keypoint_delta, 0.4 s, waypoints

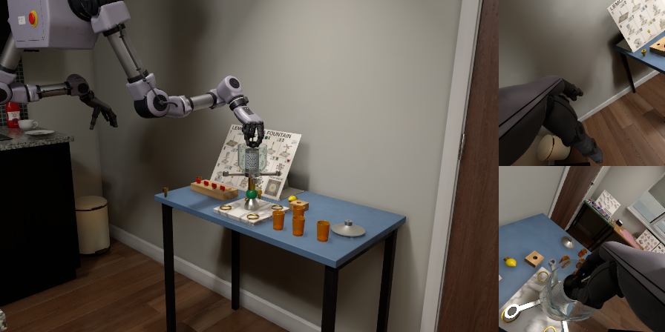R 17 289 1523, -1 100 0, 77 1 -63, 19, tips 14 28 124, 22 62 125, 5 61 125, -12 42 57, -28 39 51. L -668 293 1918, 0 100 0, -65 0 -76, 96, tips 15 12 123, 26 -105 124, 5 -106 125, -16 -106 122, -40 -102 103. Base. Camera 562, 0 24 97, 100 -1 0

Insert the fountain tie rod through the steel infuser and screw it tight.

R500499500524500497479500501t505530489i499484494m500487493r500499500l500500500 L500500500500500500500500500 B500500500
